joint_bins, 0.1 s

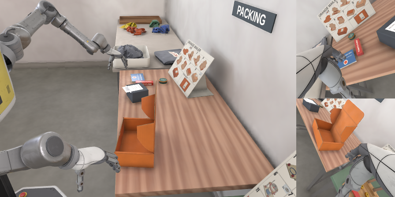R joints 68 96 -92 137 45 -27 48, 522 -305 171, 7 5 -100, 81 57 9, 104, tips 9 -10 133, 25 113 135, 7 113 136, -12 113 132. L joints 81 101 -123 97 56 -15 60, 545 696 122, 0 5 -100, -96 -27 -1, 104, tips 9 10 133, 25 -113 135, 6 -113 135, -11 -113 132. Torso joints 719. Base. Camera 643 -824 756, 7 86 -51, 100 -7 1

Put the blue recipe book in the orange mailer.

128 128 128 128 128 128 128 255 128 128 128 128 128 128 128 128 128 128 128 128 128 128 128 128 128 128 128 255 128 128 128 128 128 128 128 128 128 128 128 128 128 128 143 124
